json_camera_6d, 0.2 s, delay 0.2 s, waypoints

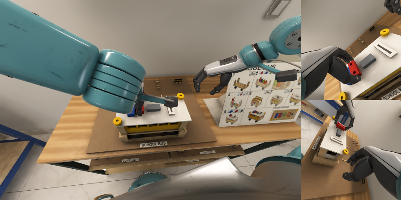R 212 -38 386, 0 64 77, -92 -30 25, 35, tips 15 22 125, 24 72 126, 7 72 125. L -39 17 358, 2 63 78, 9 78 -62, 49, tips 15 -13 124, 24 -77 125, 7 -77 125. Base. Head -16 50. Camera 485, 0 -64 -77
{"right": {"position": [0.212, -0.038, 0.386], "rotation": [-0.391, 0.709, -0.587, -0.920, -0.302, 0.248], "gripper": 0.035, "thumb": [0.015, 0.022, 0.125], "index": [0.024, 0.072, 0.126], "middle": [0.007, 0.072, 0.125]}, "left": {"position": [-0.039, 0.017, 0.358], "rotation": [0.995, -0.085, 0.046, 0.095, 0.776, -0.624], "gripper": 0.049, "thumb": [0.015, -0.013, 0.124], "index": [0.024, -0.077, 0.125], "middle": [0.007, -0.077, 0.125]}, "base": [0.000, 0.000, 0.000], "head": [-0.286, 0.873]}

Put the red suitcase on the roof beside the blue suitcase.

{"right": {"position": [0.213, -0.038, 0.386], "rotation": [-0.378, 0.712, -0.592, -0.926, -0.295, 0.237], "gripper": 0.035, "thumb": [0.015, 0.022, 0.125], "index": [0.024, 0.072, 0.126], "middle": [0.007, 0.072, 0.125]}, "left": {"position": [-0.039, 0.023, 0.364], "rotation": [0.996, -0.077, 0.050, 0.091, 0.770, -0.631], "gripper": 0.035, "thumb": [0.016, -0.029, 0.122], "index": [0.023, -0.068, 0.124], "middle": [0.006, -0.070, 0.124]}, "base": [0.000, 0.000, 0.000], "head": [-0.283, 0.872]}
